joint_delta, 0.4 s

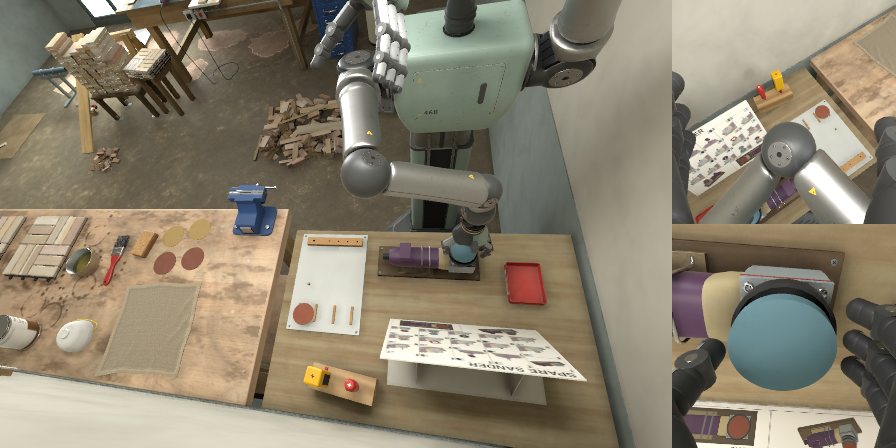R joints 99 -2 -116 106 -64 1 99, 379 50 114, 0 -2 -100, -14 99 -2, 84, tips 0 -52 145, 23 50 147, 0 50 147, -23 50 146. L joints 163 -1 -81 79 -78 24 -120, 388 -186 775, 69 -39 -61, -58 -80 -15, 126, tips 0 76 145, 23 -74 147, 0 -74 147, -23 -74 147. Torso joints 859. Base. Camera 824 -91 1087, -46 -24 -85, -12 97 -21

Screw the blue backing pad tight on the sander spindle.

R555471445514575528009501t500500500i500501500m500500500r500500500 B500500500
